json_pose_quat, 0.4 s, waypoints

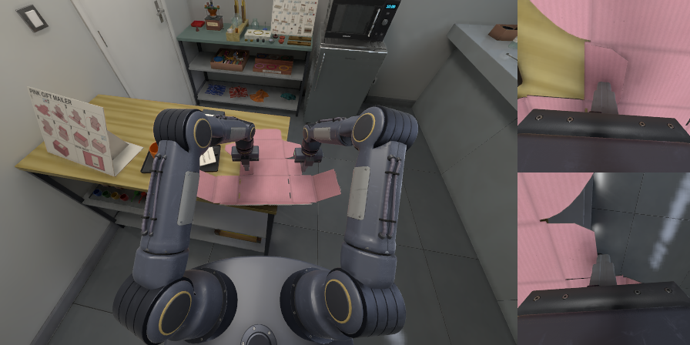R 571 -206 8, 0 0 -100, 1 -100 0, 0. L 570 53 19, 0 -1 -100, 2 -100 1, 0. Base. Head 0 54. Camera 44 -1 717, 58 0 -81, 0 -100 0
{"right": {"position": [0.571, -0.206, 0.008], "rotation": [0.000, -1.000, -0.006, 0.000], "gripper": 0.000}, "left": {"position": [0.570, 0.053, 0.019], "rotation": [0.003, 1.000, 0.008, 0.000], "gripper": 0.000}, "base": [0.000, 0.000, 0.000], "head": [-0.001, 0.949]}

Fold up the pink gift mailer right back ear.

{"right": {"position": [0.572, -0.197, 0.016], "rotation": [0.000, -1.000, -0.006, 0.001]}, "left": {"position": [0.569, 0.055, 0.010], "rotation": [0.001, 1.000, 0.008, -0.002]}, "base": [0.000, 0.000, -0.001], "head": [-0.002, 0.947]}
